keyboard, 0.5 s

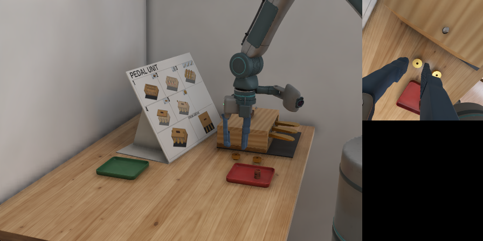R 193 511 1410, 0 100 0, 100 0 -7, 33. Base. Camera 561, 1 30 95, 100 -2 0

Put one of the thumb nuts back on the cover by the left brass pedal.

> a2 f32
